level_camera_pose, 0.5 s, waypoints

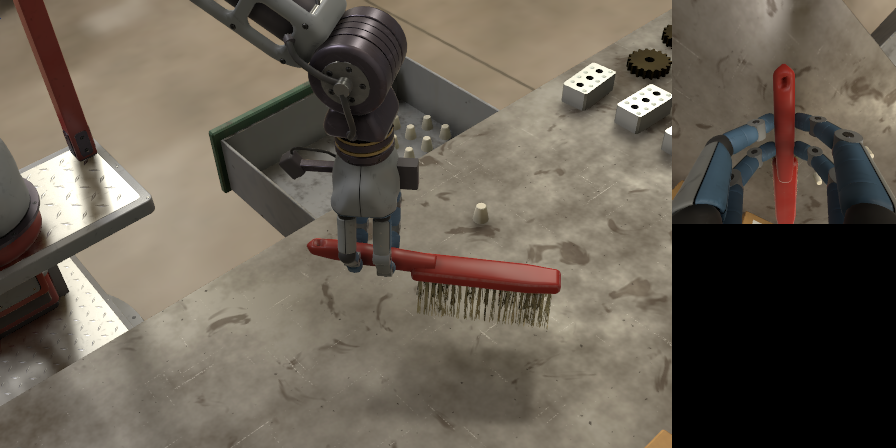R -11 663 646, 1 100 0, 18 0 98, 15, tips 18 -15 146, 18 17 146, -18 16 146, -18 -15 146. Camera 1644, -5 69 72, 100 8 0
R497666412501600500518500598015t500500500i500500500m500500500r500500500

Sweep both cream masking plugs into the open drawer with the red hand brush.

R512666405502600500483500598001t500523488i500467482m500467482r500532483
